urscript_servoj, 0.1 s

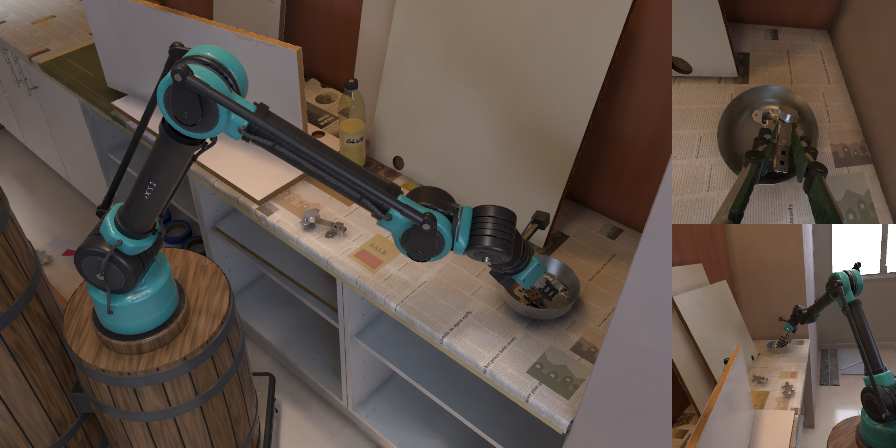R joints 15 33 120 28 65 -51, 1006 -136 58, 52 30 -80, 50 -87 0, 25. Camera 658 -959 948, -2 75 -66, 100 0 -4
servoj([0.2553, 0.5787, 2.1014, 0.4885, 1.1287, -0.8925])
rq_move(201)

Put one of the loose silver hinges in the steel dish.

rq_move(186)
